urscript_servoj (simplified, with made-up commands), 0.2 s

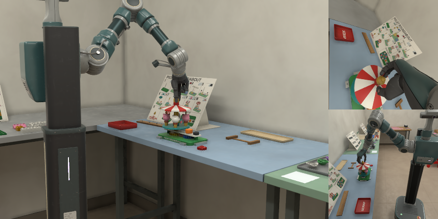R joints 150 36 81 121 95 66 44, 105 -575 189, 0 -1 -100, 83 -55 1, 33, tips 15 23 124, 24 71 125, 7 71 125, -10 40 66, -22 39 59. Torso joints 656. Base. Camera -1556 307 424, 89 -44 -15, -44 -90 0
servoj([2.6095, 0.6252, 1.4086, 2.1056, 1.6518, 1.1529, 0.7748])
rq_move(168)
set_thumb([0.015, 0.023, 0.124])
set_index([0.024, 0.071, 0.125])
set_middle([0.007, 0.071, 0.125])
set_ring([-0.010, 0.040, 0.066])
set_little([-0.022, 0.039, 0.059])
set_torso([0.656])
set_base([0.000, 0.000, 0.0000])

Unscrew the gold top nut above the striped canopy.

servoj([2.6090, 0.6240, 1.4078, 2.1065, 1.6488, 1.1546, 0.7693])
rq_move(175)
set_thumb([0.015, 0.025, 0.124])
set_index([0.024, 0.069, 0.125])
set_middle([0.007, 0.069, 0.125])
set_little([-0.021, 0.039, 0.059])
set_base([0.000, 0.000, -0.0001])
